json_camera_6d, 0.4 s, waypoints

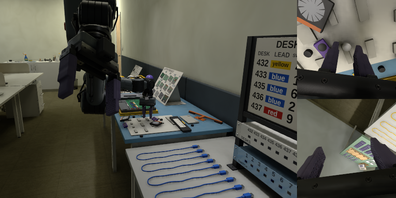R -103 2 393, 8 88 -46, 60 33 73, 94. L -7 109 1384, -1 97 25, -97 -7 23, 32. Base. Camera 490, 1 -97 -25
{"right": {"position": [-0.103, 0.002, 0.393], "rotation": [-0.794, 0.335, 0.507, 0.603, 0.330, 0.726], "gripper": 0.094}, "left": {"position": [-0.007, 0.109, 1.384], "rotation": [-0.241, 0.237, -0.941, -0.970, -0.072, 0.231], "gripper": 0.032}, "base": [0.000, 0.000, 0.000]}

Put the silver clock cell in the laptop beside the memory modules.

{"right": {"position": [-0.103, 0.002, 0.393], "rotation": [-0.794, 0.335, 0.507, 0.603, 0.330, 0.726], "gripper": 0.094}, "left": {"position": [-0.007, 0.121, 1.388], "rotation": [-0.240, 0.245, -0.939, -0.971, -0.069, 0.230], "gripper": 0.032}, "base": [0.000, 0.000, 0.000]}
